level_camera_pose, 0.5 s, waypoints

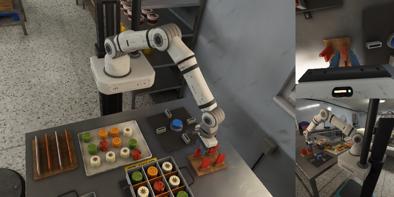R 315 856 623, 0 100 0, -34 0 94, 30. Base. Camera 933, 5 67 74, 100 -8 0
R579714406500600500466500594030 B500500500

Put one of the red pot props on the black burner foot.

R579718406501600500466500594030
